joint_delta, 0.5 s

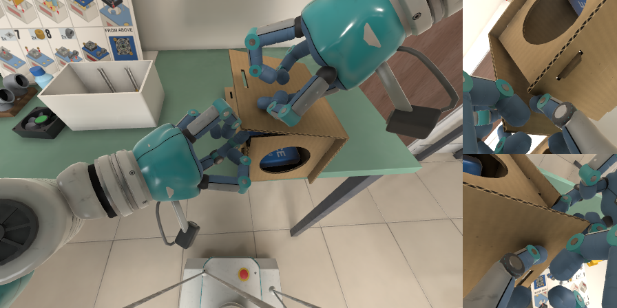R joints 108 38 -130 129 -4 -19 106, 333 -42 180, 14 60 -79, 18 77 62, 6, tips 0 0 123, 19 0 91, 0 19 91, -19 0 91. L joints -19 7 -35 120 -131 33 122, 305 -12 143, 56 -81 -17, -3 18 -98, 3, tips 0 -3 122, 19 0 91, 0 -20 91, -19 0 91. Torso joints 539. Base. Head 0 54. Camera 147 0 323, 58 0 -81, 0 -100 0

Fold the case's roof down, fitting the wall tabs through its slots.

R501501500499500503500501t500498501i501500500m500500500r500500500 L570587433398992324166531t500531510i499500501m500500500r500500500 T499 B500500500 E500500
